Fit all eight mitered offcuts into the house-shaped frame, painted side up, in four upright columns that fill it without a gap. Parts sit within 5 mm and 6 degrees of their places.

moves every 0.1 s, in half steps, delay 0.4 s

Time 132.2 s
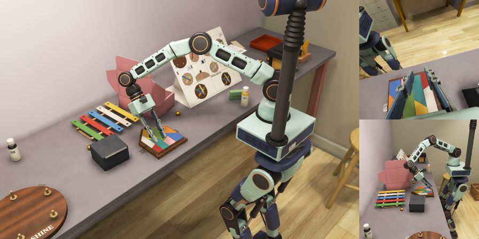C536 R476751575547576454428502430036e524658611

R508484500
R503492500
hold
R500498500
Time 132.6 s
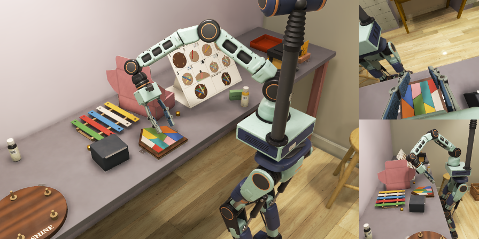C536 R482740575546576454428502431061e530649612

hold
hold
hold
hold
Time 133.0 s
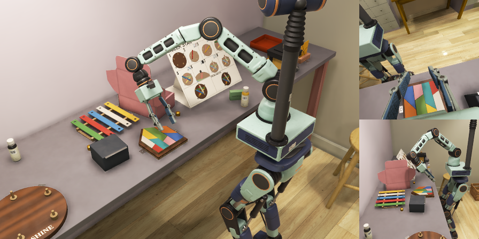C536 R483738575547575454428502431061e530648611

hold
hold
hold
hold
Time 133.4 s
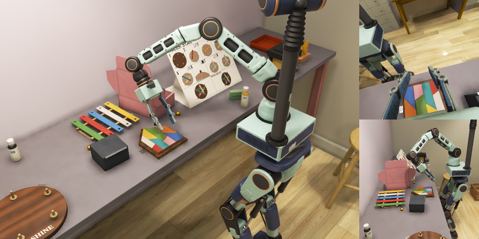C536 R483738575547575454428502430061e530649611

hold
hold
hold
hold
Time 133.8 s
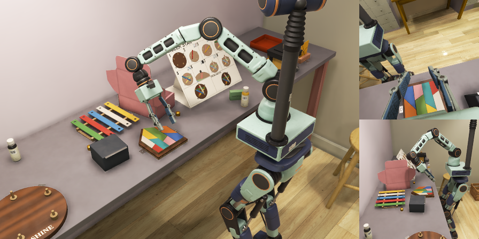C536 R483738575547575454428502430061e530649611

done
